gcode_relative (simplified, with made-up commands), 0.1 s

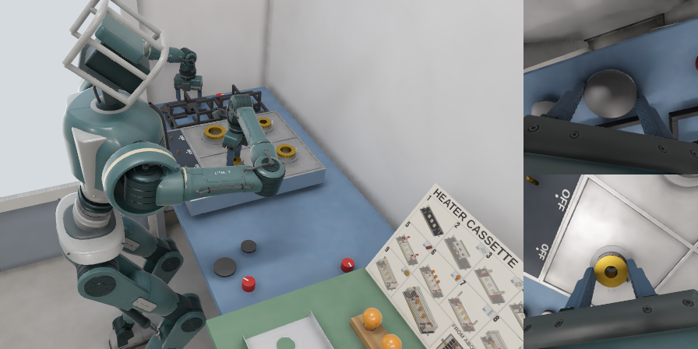R 390 59 126, -7 7 -99, 72 70 0, 47. L 411 627 20, 0 0 -100, 87 -50 0, 77. Base. Camera -85 -1105 1066, 35 70 -62, 91 -41 6

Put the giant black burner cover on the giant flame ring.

T1 G91 G1 X0.8 Y-0.7 Z-1.4 A1.3 B1.1 C0.0 S35.6
T2 G91 G1 X0.0 Y0.0 Z0.0 A0.0 B0.0 C0.0 S66.4
